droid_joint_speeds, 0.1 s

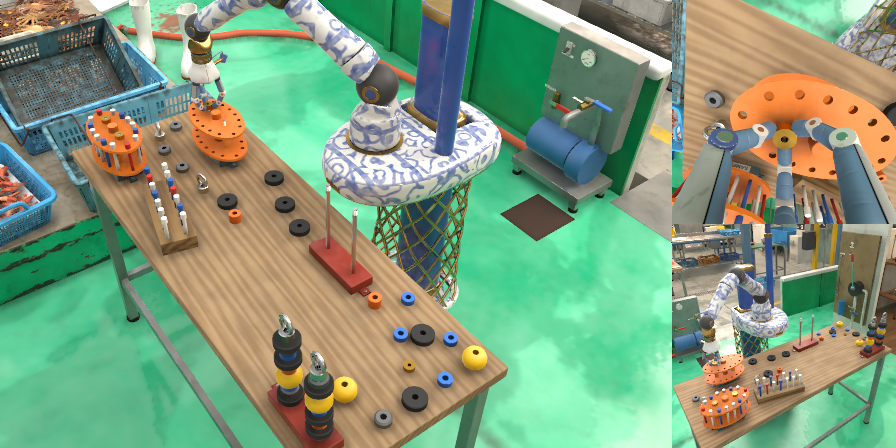R joints 57 45 -4 82 4 53 -144, 334 -471 153, 1 0 -100, 15 99 0, 22, tips 0 -18 146, 18 9 146, -16 10 146. Torso joints 577. Base. Camera 1091 1262 1326, -43 -61 -67, -82 58 1

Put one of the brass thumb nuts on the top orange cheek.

[-0.15, 0.01, -0.24, -0.01, 0.21, 0.02, 0.87, 0.95, 0.000, 0.000, 0.000, 0.000, 0.000, 0.000, 0.000, 0.000, 0.000, 0.000, 0.000, 0.000, 0.00]
